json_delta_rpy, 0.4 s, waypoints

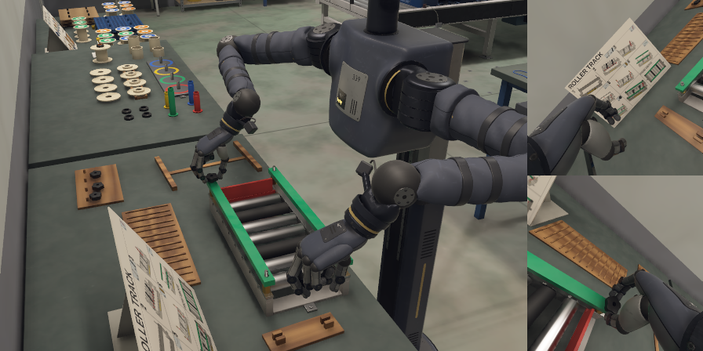R 431 -174 117, 2 -1 -100, 100 -4 2, 28, tips 15 26 124, 24 69 126, 7 69 125, -10 43 56, -22 42 51. L 416 459 233, 0 0 -100, -97 25 0, 33, tips 15 -23 124, 23 -70 125, 6 -71 125, -10 -41 66, -21 -40 60. Base. Camera 736 1081 830, -30 -82 -49, -94 35 -2

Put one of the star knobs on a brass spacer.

{"right": {"position": {"x": 0.2, "y": 1.5, "z": -1.4}, "rotation": {"roll": -0.4, "pitch": -0.1, "yaw": -35.4}, "grip": 0.13, "thumb": {"thumb_x": 2.6, "thumb_y": 10.5, "thumb_z": -2.2}, "index": {"index_x": -0.5, "index_y": -7.1, "index_z": -2.0}, "middle": {"middle_x": 0.0, "middle_y": -5.2, "middle_z": -1.5}, "ring": {"ring_x": -0.2, "ring_y": -0.1, "ring_z": -0.3}, "little": {"little_x": 0.4, "little_y": 0.0, "little_z": 0.0}}, "left": {"position": {"x": 0.5, "y": 0.4, "z": -0.7}, "rotation": {"roll": 0.0, "pitch": 0.1, "yaw": 0.0}, "thumb": {"thumb_x": 0.1, "thumb_y": -0.6, "thumb_z": 0.1}, "middle": {"middle_x": 0.0, "middle_y": -0.1, "middle_z": 0.0}, "ring": {"ring_x": 0.0, "ring_y": 0.0, "ring_z": -0.2}, "little": {"little_x": -0.2, "little_y": 0.0, "little_z": -0.2}}, "base": {"forward": -0.1, "left": 0.0, "turn_left": 0.0}}
